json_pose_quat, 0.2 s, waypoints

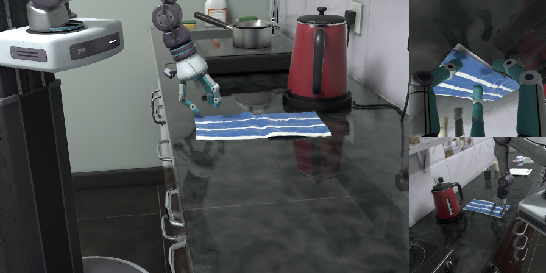R 389 129 38, 36 14 -92, 65 67 35, 46, tips 0 -30 123, 26 15 123, -25 15 123. Camera 948 -949 429, -43 82 -36, 89 46 -2
{"arm": {"position": [0.389, 0.129, 0.038], "rotation": [0.142, 0.380, 0.904, 0.136], "gripper": 0.046, "thumb": [0.000, -0.030, 0.123], "index": [0.026, 0.015, 0.123], "middle": [-0.025, 0.015, 0.123]}}

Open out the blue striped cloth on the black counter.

{"arm": {"position": [0.397, 0.127, 0.038], "rotation": [0.142, 0.380, 0.904, 0.135], "thumb": [0.000, -0.030, 0.124], "index": [0.025, 0.015, 0.122], "middle": [-0.025, 0.015, 0.122]}}
